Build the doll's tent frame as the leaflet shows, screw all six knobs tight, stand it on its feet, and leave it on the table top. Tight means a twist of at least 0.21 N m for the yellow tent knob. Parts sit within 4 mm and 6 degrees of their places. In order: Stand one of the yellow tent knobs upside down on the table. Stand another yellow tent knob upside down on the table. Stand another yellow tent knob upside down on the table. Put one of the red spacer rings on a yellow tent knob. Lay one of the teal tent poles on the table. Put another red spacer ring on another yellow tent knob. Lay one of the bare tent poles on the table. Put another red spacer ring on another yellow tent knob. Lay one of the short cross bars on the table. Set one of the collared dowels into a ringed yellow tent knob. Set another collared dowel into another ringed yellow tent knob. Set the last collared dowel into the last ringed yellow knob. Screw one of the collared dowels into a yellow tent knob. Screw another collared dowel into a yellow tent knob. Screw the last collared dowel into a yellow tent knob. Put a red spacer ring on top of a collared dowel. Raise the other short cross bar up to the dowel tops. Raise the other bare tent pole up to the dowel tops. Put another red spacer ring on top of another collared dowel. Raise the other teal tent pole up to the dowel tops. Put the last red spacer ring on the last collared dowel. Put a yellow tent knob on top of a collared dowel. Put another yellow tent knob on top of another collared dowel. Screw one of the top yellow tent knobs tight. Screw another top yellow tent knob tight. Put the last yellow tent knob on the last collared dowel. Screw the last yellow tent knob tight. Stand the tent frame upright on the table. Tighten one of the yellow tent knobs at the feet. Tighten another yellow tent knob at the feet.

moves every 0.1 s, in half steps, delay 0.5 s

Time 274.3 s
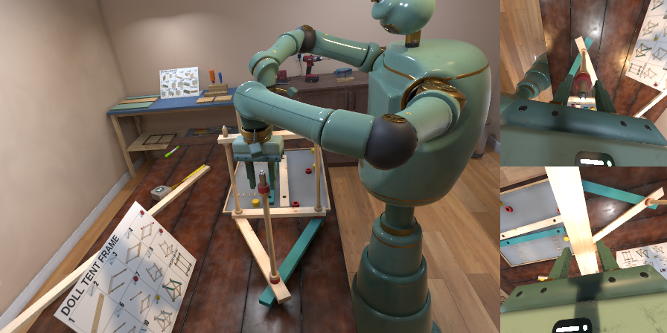C529 R504603504500600501490501400048e543542564 L497604423501600499403502526040e554560381

L500492500
hold
hold
hold
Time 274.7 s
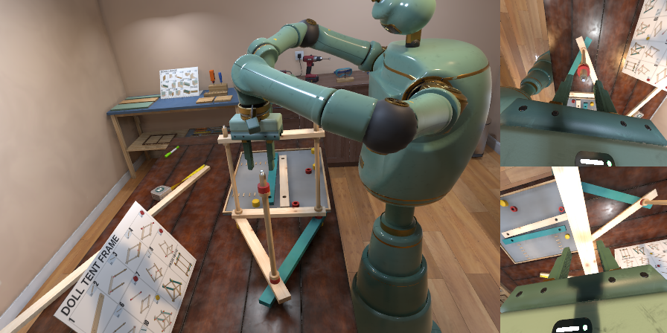C529 R504595504500600501490501400048e545537563 L497591423501600499403501526040e553554383

hold
B500499500
B500495500
B499488500
B498482500
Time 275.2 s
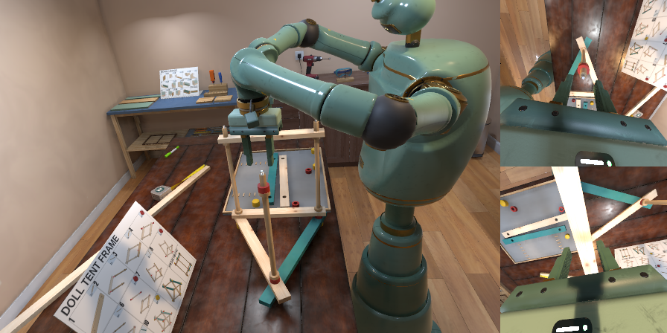C529 R504595504500600501490501400048e545537563 L497589423501600499403502526040e553552384

B498476500
B498470500
L501498504 B497465501
B497460501
L503498503 B497455500
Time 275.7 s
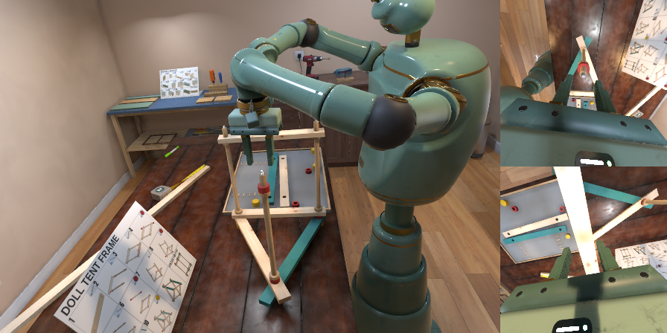C529 R504595505500600501490501400048e545537566 L497589425501600499403502526040e554552386

B496450500
B496447500
B496444500
B495443500
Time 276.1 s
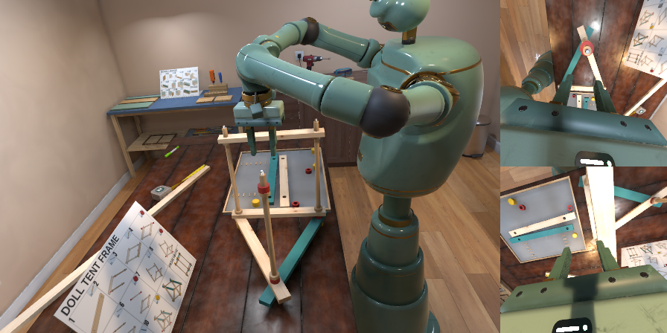C529 R507595518500600501490501400048e548537578 L500589438501600499403502526040e556552398

B495441501
B495438501
B495439500
B495438500
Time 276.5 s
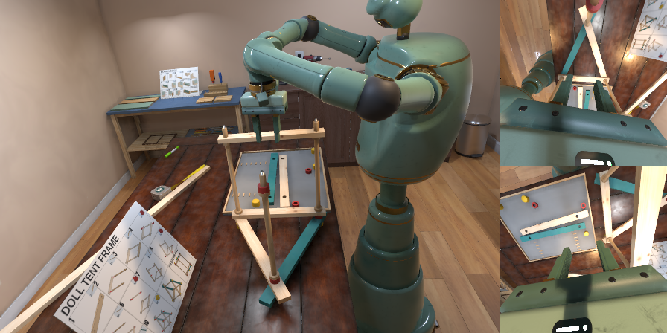C529 R510595538500600501490501400048e551537598 L503589458501600499403502526040e560552419

B496439501
B496442501
B496445500
B496447500
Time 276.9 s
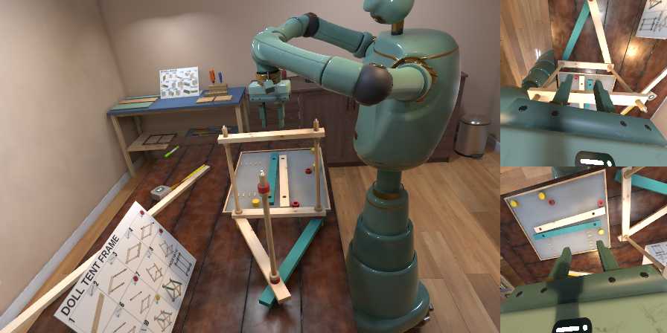C529 R515595563500600501491501400048e556537623 L508589483501600499403502526040e564552443

B496450500
B496455500
B497460500
B497464500
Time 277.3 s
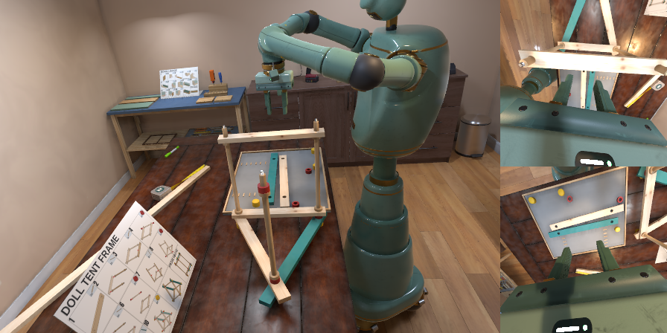C529 R519595589500600500491500400048e560537648 L513589509501600499403502525040e569552469

B498469501
B498475501
B498482500
B499487500
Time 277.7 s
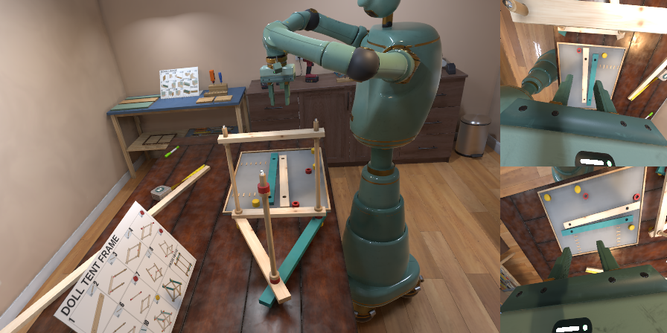C529 R523595610500600500491500400048e564537669 L517589530501600499403502525040e573552490

hold
hold
hold
hold
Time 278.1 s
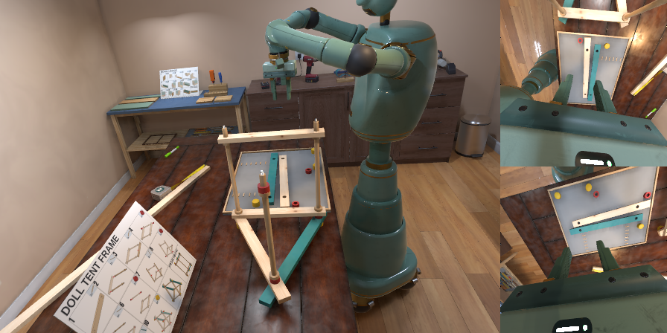C529 R525595623500600500491500400048e566537683 L519589543501600499403502525040e575552503

hold
hold
hold
hold
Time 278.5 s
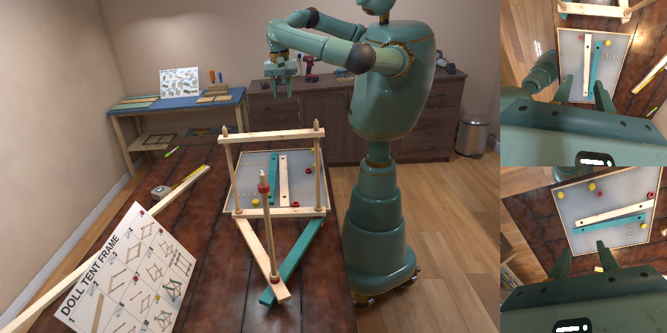C529 R526595626500600500491500400048e567537686 L520589546501600499403502525040e576552506

hold
hold
hold
R508526492497490503493 L499524513500524500505
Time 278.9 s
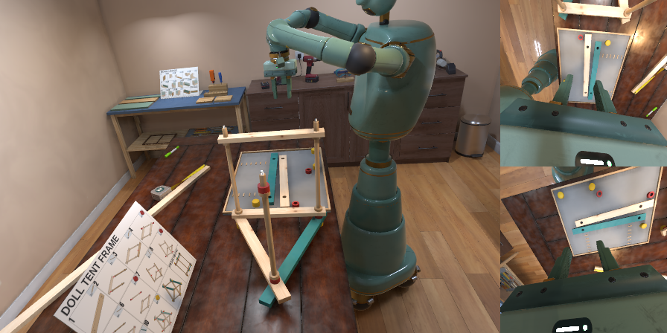C529 R526595626500600501491501400048e567537686 L520589546501600499403502525040e576552506

R515556481493480506500 L499554525500552500500
R522586473491470507500 L498580536500576500500
R525600470490462509500 L496594545500592500500
R528608467491460511500 L497602549500598500500
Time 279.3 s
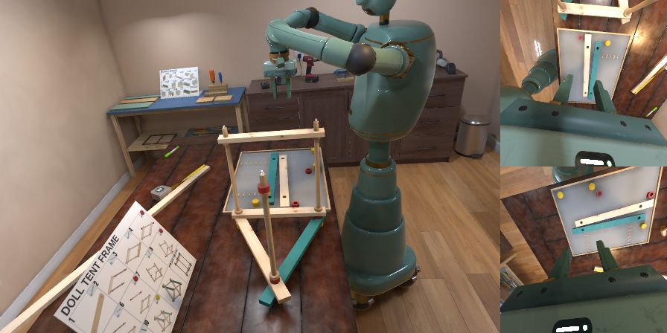C529 R526595626500600501491501400048e567537686 L520589546501600499403502525040e576552506

R530610465489460513500 L497602549502600499500
R529610463490460515500 L499602548502600501500
R530608465492460515500 L498602546502600501500
R530610465492460515500 L497604549501600502500
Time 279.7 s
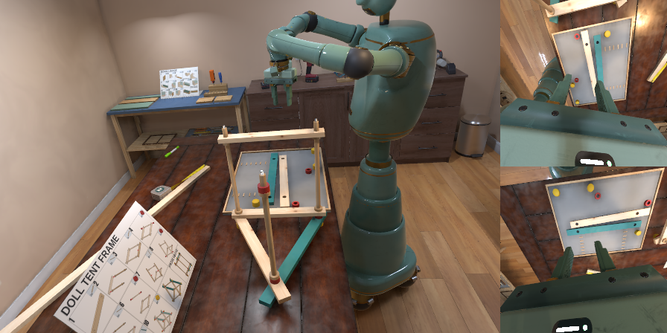C529 R529606622497600497504497400041e564543688 L519599550501600499417502556045e574556507

R528608465492460517500 L497602547501598502500
R528610465493460519500 L497604549502600499500
R528610465493460519500 L497602547502600499500
R528608465495460518500e504576476 L497604549501600502500
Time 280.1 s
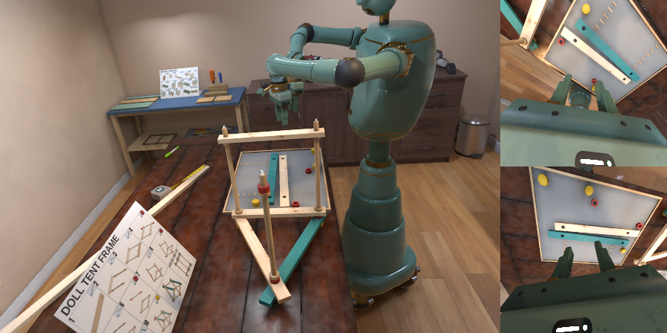C529 R534629615490599488534492406041e560556688 L518621560502600498475502597045e569564510

R525600470495464518500 L497602547501598502500
R517582479496474516500 L497600547501598502500
R511562487499484511500 L496598545502594501500
R505552495 L497592534502574501500
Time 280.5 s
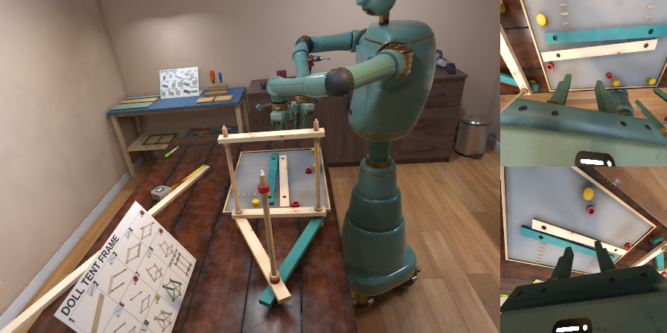C529 R540653607484596479561493421041e559570684 L518643570502600498547501588045e562572518

R503548497499498502500 L498586523501550502500
R502546499 L497576511501526502500
R500540500 L499566504
R501524502 L500540500
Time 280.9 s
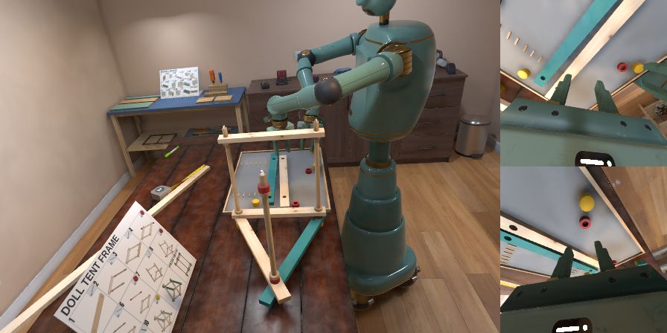C529 R546674600479593471580499439041e560585679 L517665580501600498594499534045e556582529

hold
hold
hold
hold
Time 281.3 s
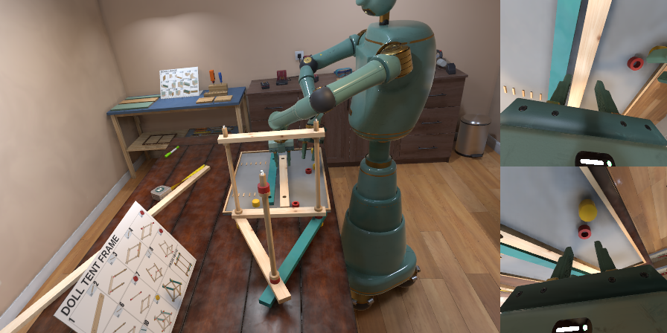C529 R547685600478593469582500442041e562592676 L517684586501600498600498494045e554592538

R500500500
hold
R500506494 L498506494
R498518484 L497520482
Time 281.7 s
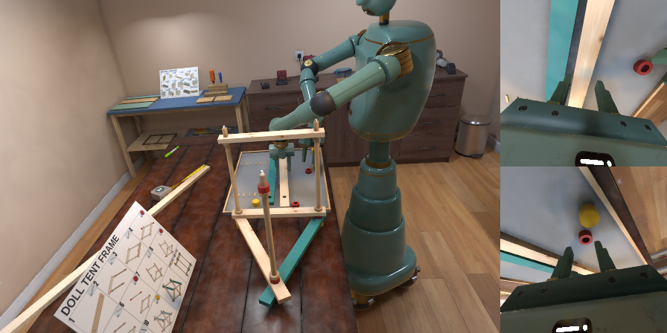C529 R547688600478593470582500442041e563595675 L517689586501600498600499493045e555595540

R497530480 L497530480500498500500
R497532488 L499530488
R499530498 L501530498
R501528504 L501528502
R501522502 L501522502
L500510500
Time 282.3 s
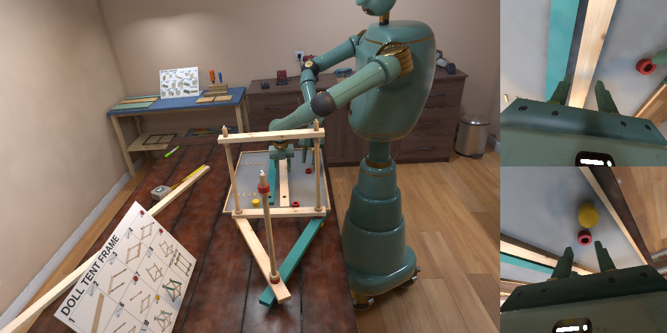C529 R546690598478593469582500442041e564596674 L516691584501600498600499494045e555596539

R502502499
hold
hold
hold
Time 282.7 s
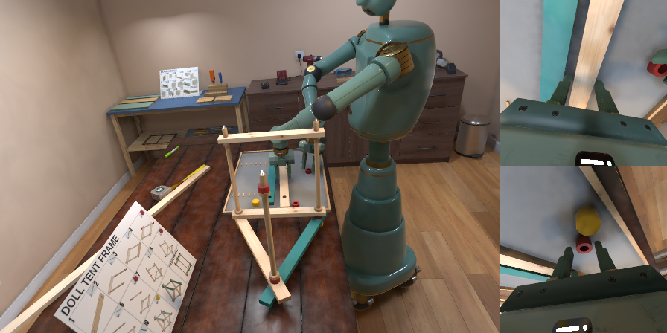C529 R546697597478593470581500442041e566601671 L516697582501600498600499494045e556600541

R500498500500500500460 L500498500500500500460
L500498500500500500460
L502500499501500502463
hold
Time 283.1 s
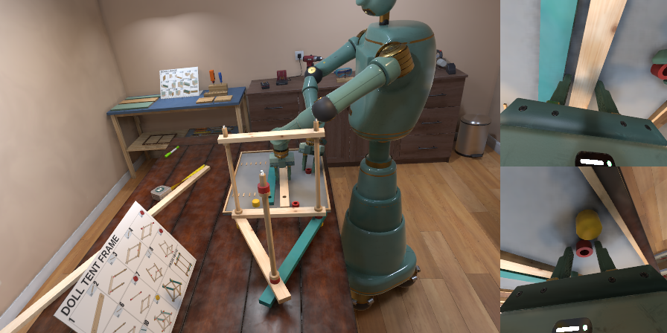C529 R546698597478593470582500442041e566603670 L516699582501600498600499494045e556601542

L502500501500500500500
hold
hold
R502470499 L500466500
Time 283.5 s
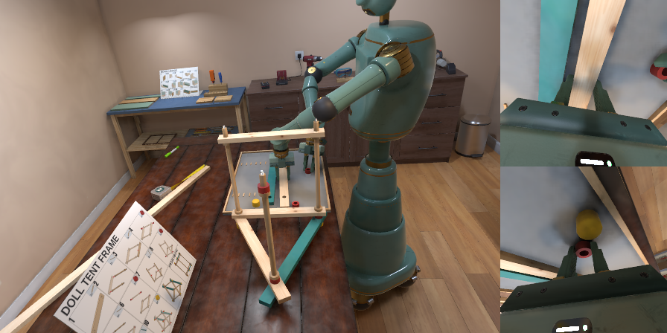C529 R546698597478593470582500442027e566602670 L516699582501600498600499494037e556601542

R502436499 L500430500
R501406504 L496398499
R503390510502504499500e475422530 L493380498499496498500
R507380517502508499500 L485368498499490498500
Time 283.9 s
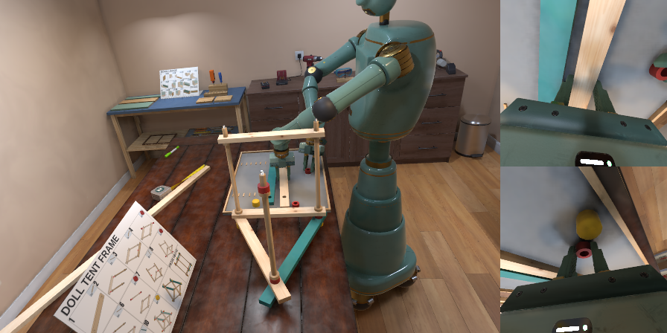C529 R546698597478593470582500442027e566602670 L516699582500600498600499494037e557601542

R508380523501510498500 L478370496500486500500
R509380524499512498500 L474372495500484500500
R509380524500512500500 L471370494500484500500
R509382524502512499500 L474372495499484498500
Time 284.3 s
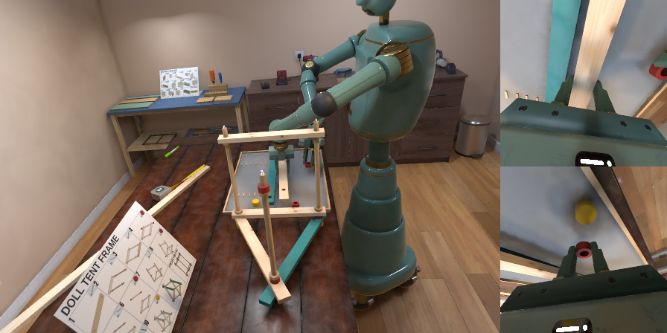C529 R546686597477593469581501442027e563594673 L516687582500600498600500494037e555593537

R509380524502512499500 L472370496499484498500
R509380524502512499500 L472370496500484500500
R509380524500512500500e517426537 L472370496500484500500
R511380524499512498500 L473370493498484501500
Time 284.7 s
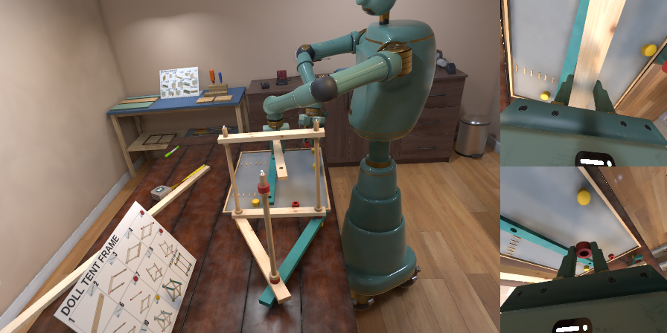C529 R547660601476593471577500436027e559575681 L511660581500600498600500504037e555578531

R509380524499512498500 L474372495498484501500
R509380524500512500500 L474374495500484500500
R509380524500512500500 L474376495500484500500
R509380524502512499500 L478394496500488500500
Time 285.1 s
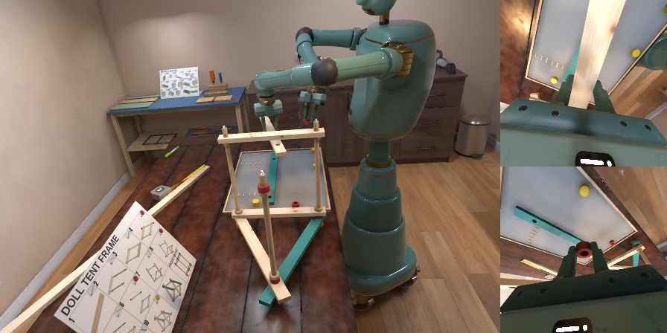C529 R549635606473593474571501430027e560556687 L505633580501600499599500516037e555564531

R509382524500512500500 L485418498500490500500
R507400519500510500500 L491456498
R506426513500506500500 L498486499
R504458507500504500500 L499498498
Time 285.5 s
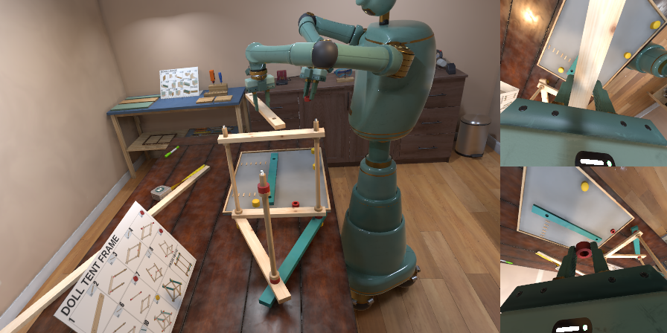C529 R550610612471593476564500424027e566541695 L499606579501600498596500528037e556550536

R501484502
hold
hold
hold
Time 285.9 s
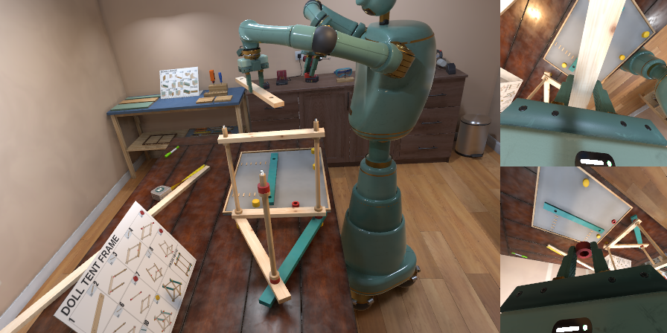C529 R552586617469592478558500419027e573528700 L495588578501600499594499535037e556542542

B500503500
B500507500
B500512500
B500518500
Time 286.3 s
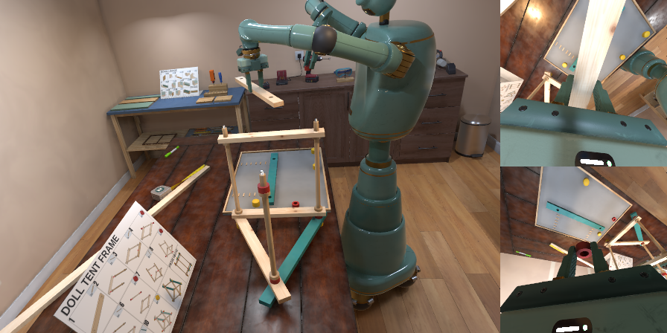C529 R552581617468593479557500418027e576526701 L495588578501600499594500535037e556541542

B500524500
B500528499
R501500498 B500532499
B500537500
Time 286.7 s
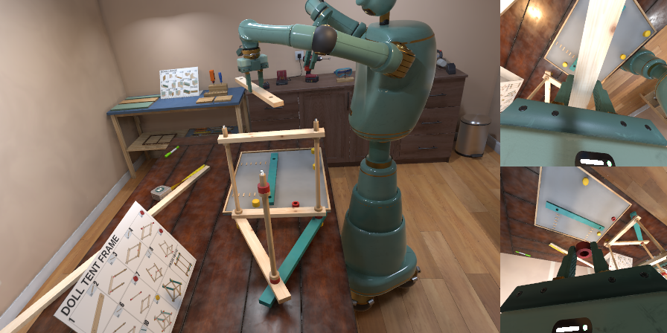C529 R552581616468592479557500418027e575526700 L495588577501600498594500535037e556541541

B500541500
B500545499
B500547499
B500550499
